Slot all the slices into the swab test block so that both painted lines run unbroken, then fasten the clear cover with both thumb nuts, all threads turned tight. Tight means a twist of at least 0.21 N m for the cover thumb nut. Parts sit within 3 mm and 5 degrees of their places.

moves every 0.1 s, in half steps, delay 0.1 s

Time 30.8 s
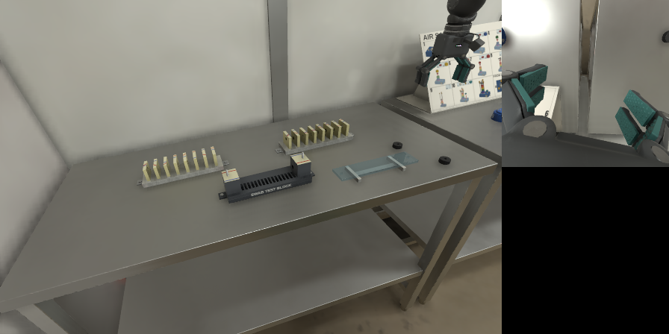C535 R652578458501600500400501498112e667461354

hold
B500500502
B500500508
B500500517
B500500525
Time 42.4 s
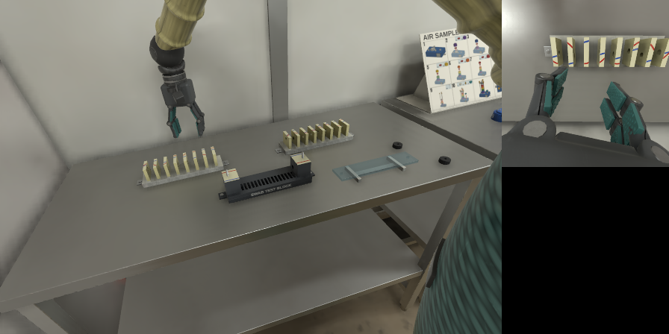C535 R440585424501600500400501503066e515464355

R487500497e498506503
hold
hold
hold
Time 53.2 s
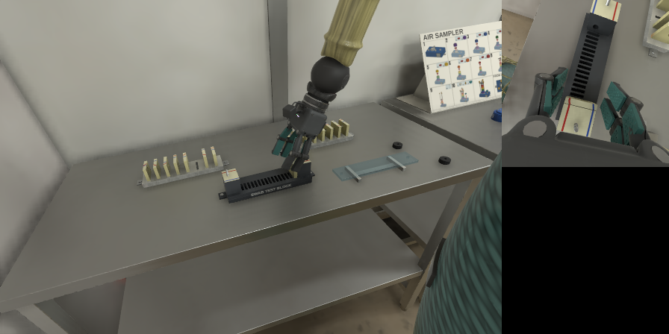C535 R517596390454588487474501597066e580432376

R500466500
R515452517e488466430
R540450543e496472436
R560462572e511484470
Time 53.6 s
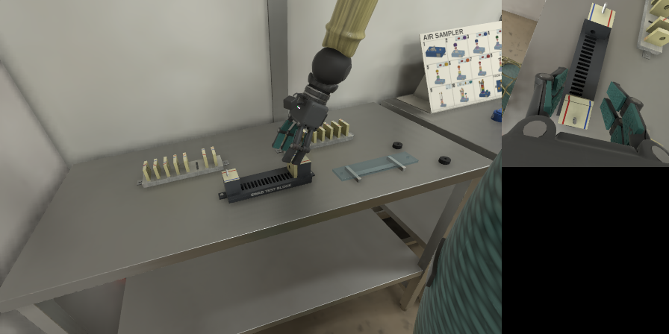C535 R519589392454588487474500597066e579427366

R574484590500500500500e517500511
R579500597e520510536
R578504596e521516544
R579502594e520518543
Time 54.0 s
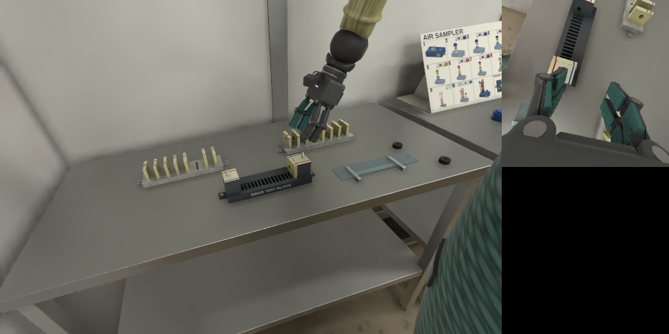C535 R536584413453588487474500597066e584427369

R580500595e521520544
R579502597e522522547
R579504597e522524550
R567520580e523530556
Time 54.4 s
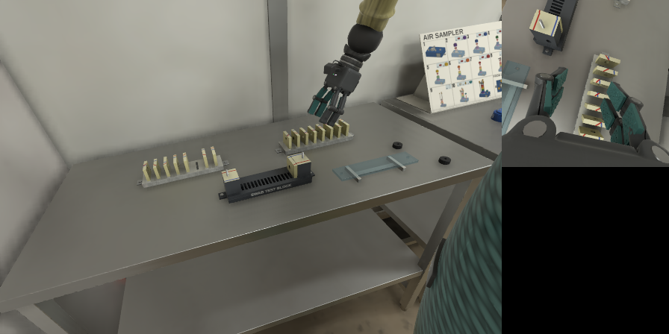C535 R553584434454588487474501597066e590432379

R545546553e521538564
R522560530e517540559
R506554512e513532545
R502534501e508520526
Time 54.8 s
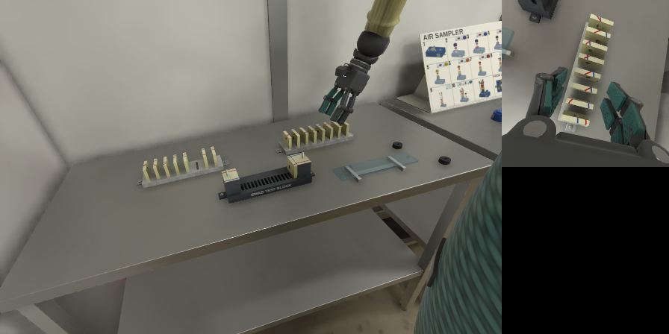C535 R562592444454588487474501597066e593438389

R500512497e503508510
R500502497e500502503
hold
hold
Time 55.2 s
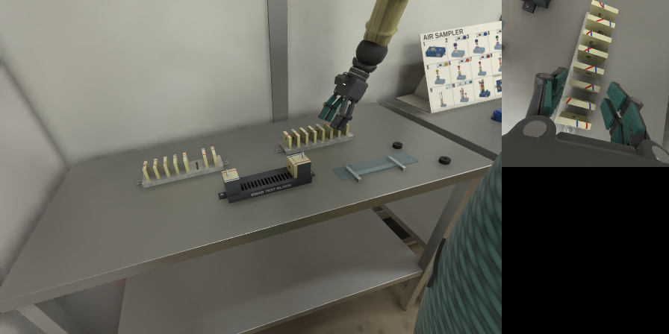C535 R562597444454588487474500597066e594441393

hold
hold
R500496497
hold
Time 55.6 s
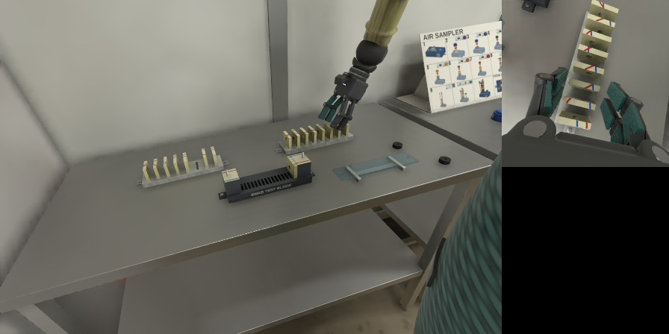C535 R562597444454588487474500597066e594441393

R500498497
hold
hold
R500500500500500500460
R500500500500500500460
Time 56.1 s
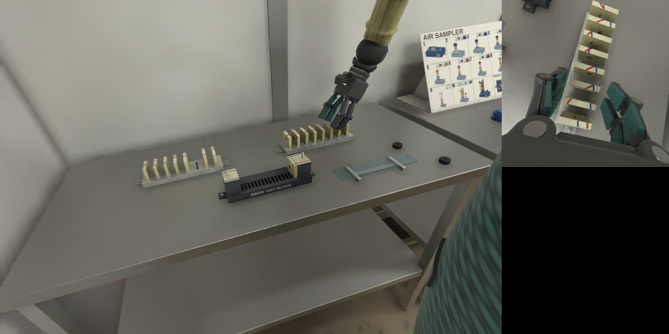C535 R562597444454588487474500597064e594440392

R500500500500500500460
R500500497500500500460
R500496497500500500490
R498476499500500500490
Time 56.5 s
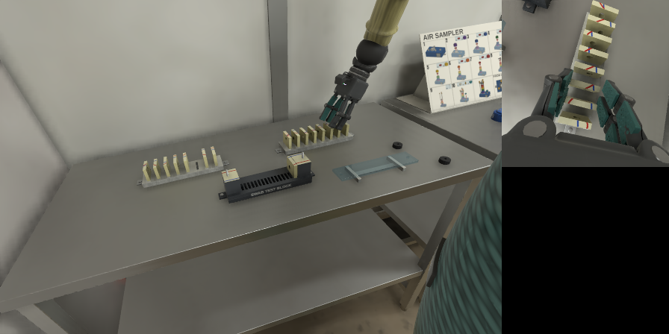C535 R562597444454588487474500597051e594440393

R498448499500500500490
R493416492
R483396479e473446411
R460416451e466452407
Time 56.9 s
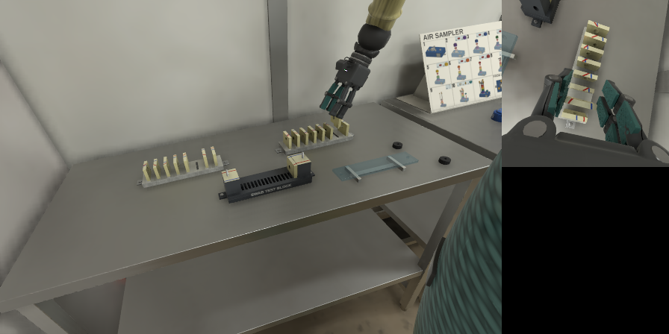C535 R561583443454588488475500597051e592434384

R433454423e465462417
R420482410e466472430
R417494405e469478438
R416500402e470482444
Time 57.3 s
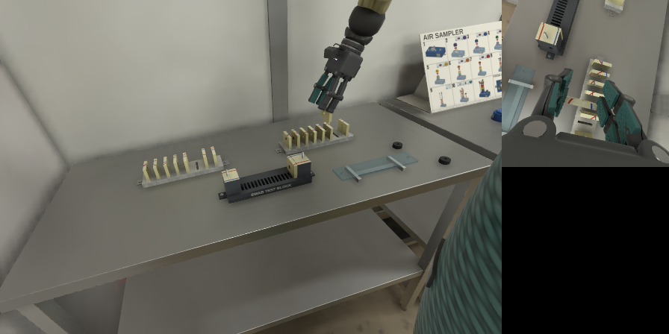C535 R544574424454588488474500597051e583424362

R416500402e472484445
R414500403e473486444
R415500404e472490445
R417502405e472492448
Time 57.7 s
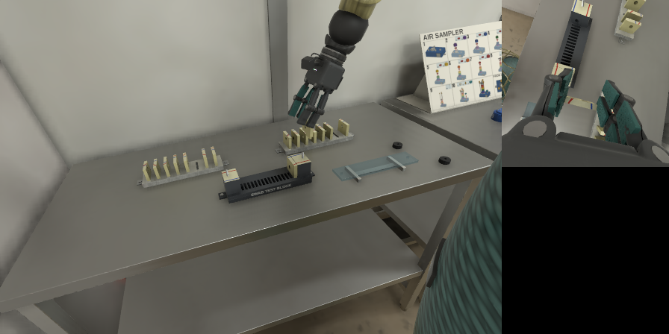C535 R526574403454588488475500597051e575421348

R423508410e475496460
R448524440e483504499
R476538472
R493528492
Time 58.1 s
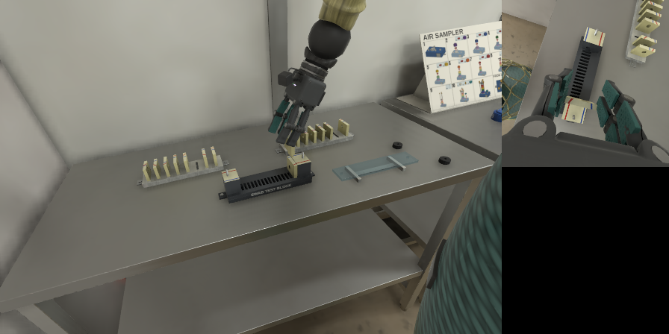C535 R515577389454588488474500597051e571421343

R500510500
hold
hold
R498516499
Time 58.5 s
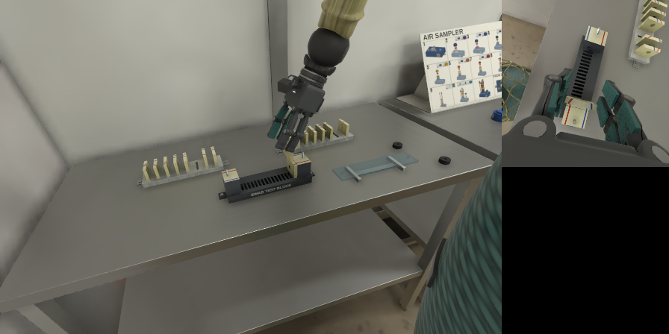C535 R514580389454588487474500597051e571423348

R500532500
R502540501
R503542500
R501540498
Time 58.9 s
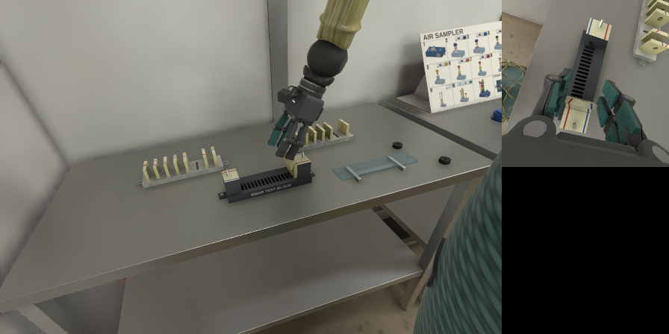C535 R514588389454588487474500597051e572426360

R501534498
R500526500e500518533
R501520498e497514523
R501514498
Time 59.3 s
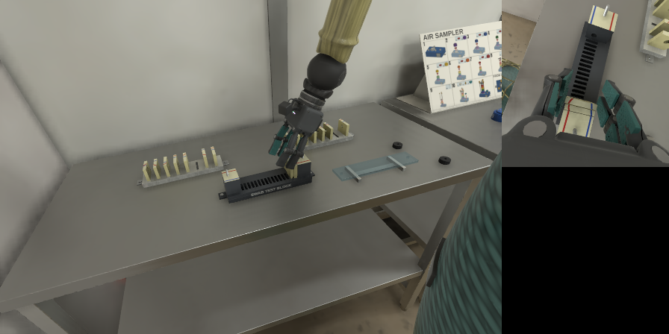C535 R515593389454588487474501597051e572430367

R500514497
hold
hold
R500506497
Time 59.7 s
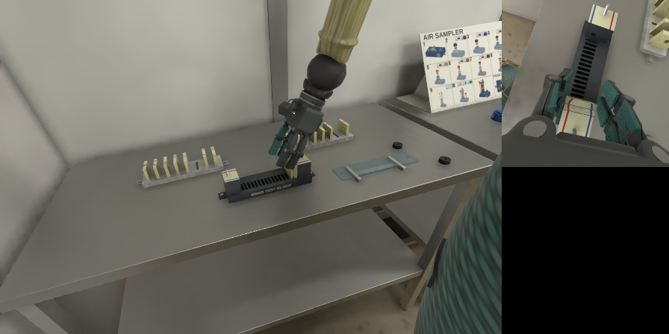C535 R515593389454588487474500597051e572430367

R500502497
R500500497
hold
hold
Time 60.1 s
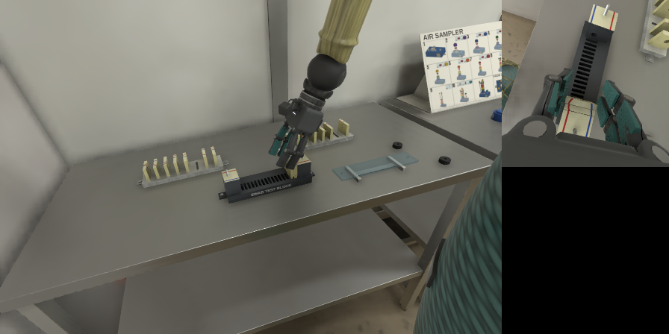C535 R515593389454588487474500597051e572430366

hold
R500500500500500500515
hold
hold
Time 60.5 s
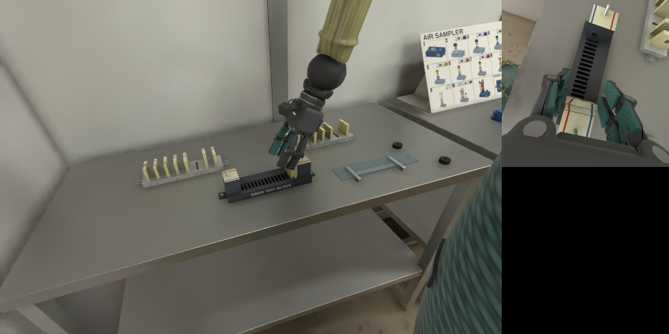C535 R515593389454588487474500597066e572430366

hold
hold
hold
R498502503494500498500
R498502506487500497500
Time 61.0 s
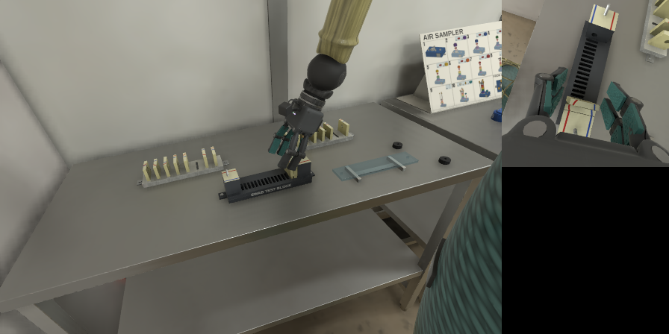C535 R515593389454588487474501597066e570430366

R496504505484500495500
R498504506484500495500
R498504506484500495500
R499502507485500496500
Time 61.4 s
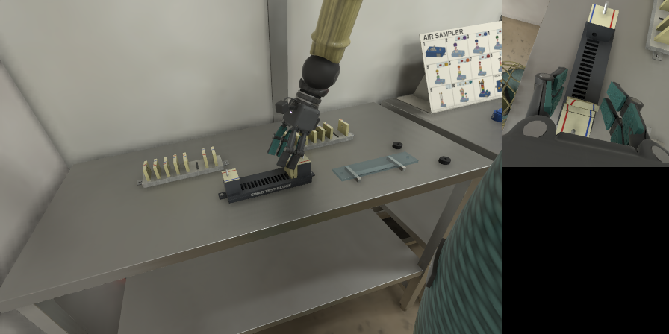C535 R514594390457587476475513596066e563433365

R499502504491500498500
hold
R501500498
hold
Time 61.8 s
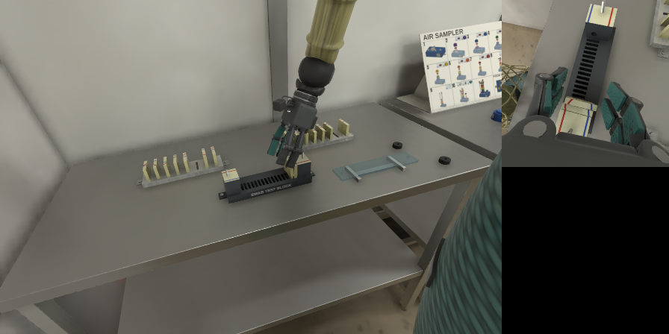C535 R514594391458586472475519595066e561434366

R500500500500500500460
R500500500500500500460
R500500500500500500460
R500500497500500500490
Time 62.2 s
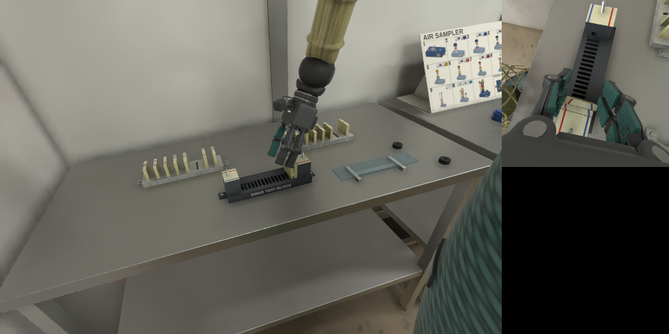C535 R514594391458586472475519595051e561434366

R500498497500500500490
R500496497506500502490
R499492494513500503500
R501490493516500505500
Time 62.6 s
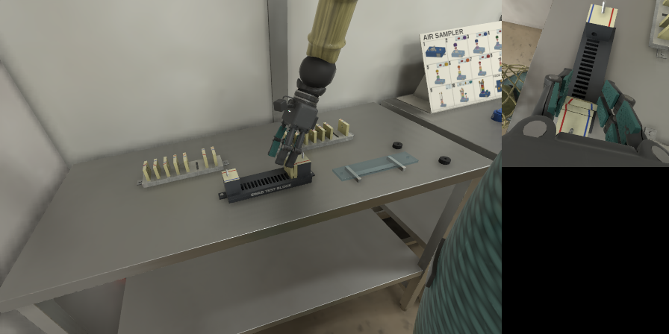C535 R514594391457587476475514596051e563432365

R502490491518500506500
R503490492516500505500
R502490494515500504500
R499494494509500502500
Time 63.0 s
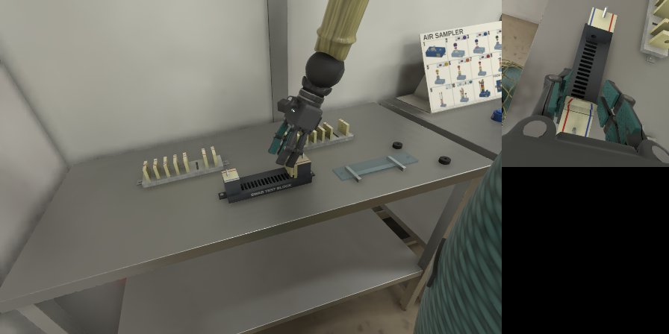C535 R514592389454588485474503597051e571430365

hold
R500500500
hold
hold
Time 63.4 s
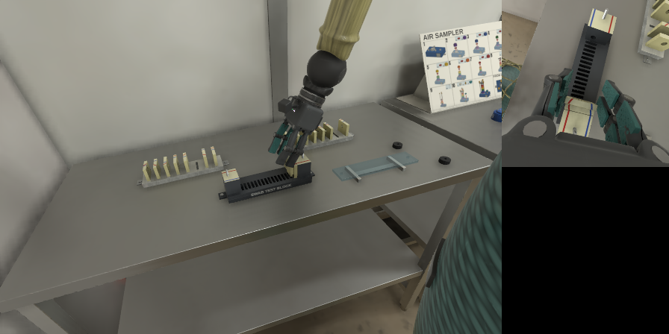C535 R514591389454588487474500597051e574429366

hold
R500506500
R500514500
R502518501
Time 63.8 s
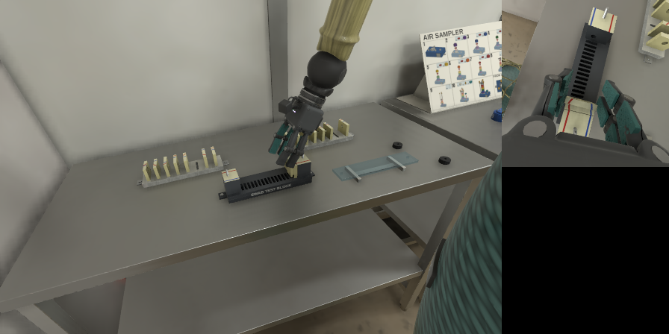C535 R515593389454588487474500597051e574430368

R502518501
hold
hold
hold
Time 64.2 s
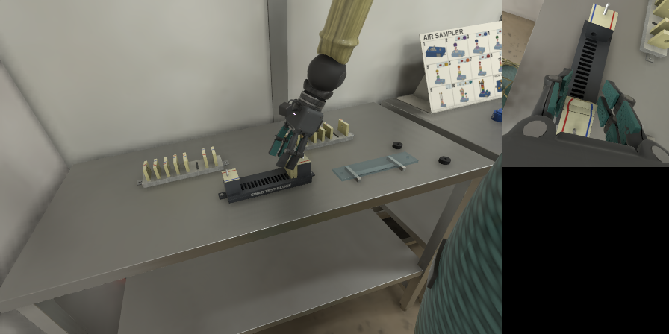C535 R515594389454588487474501597051e574430370

R500500497
R500488497
R498486499
hold
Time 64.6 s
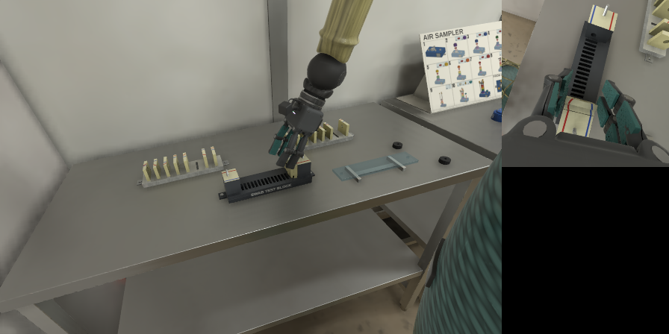C535 R515592389454588487474500597051e574429367

hold
hold
hold
R501506498
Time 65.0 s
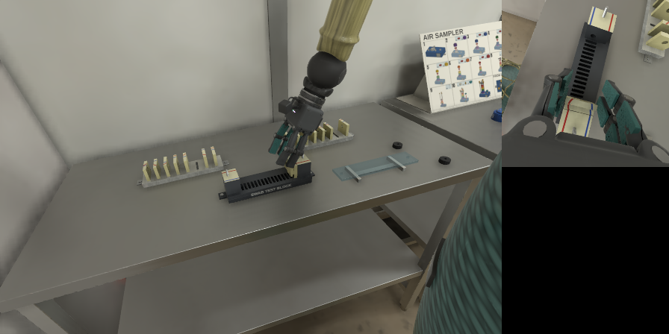C535 R515592389454588487474500597051e574429367

R500512500
R499516502
R499514502
R500512500
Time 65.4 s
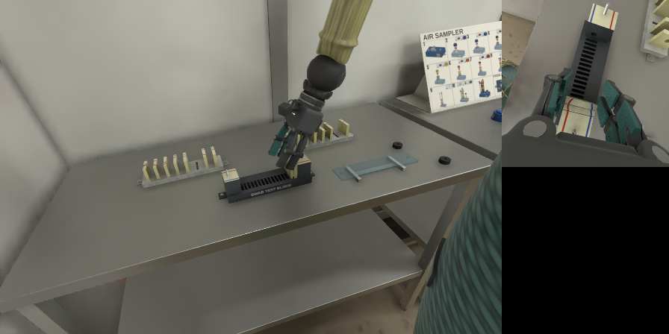C535 R514594389454588486474501597051e574430370

R500512500503500500500
hold
hold
R500500500
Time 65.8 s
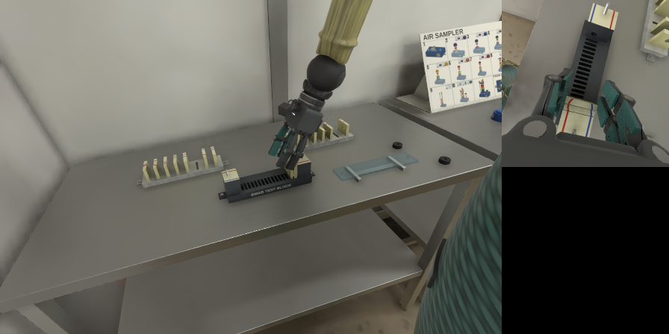C535 R514594389454588487474501597051e574431370

R500490500
R500488500
R500492497
hold
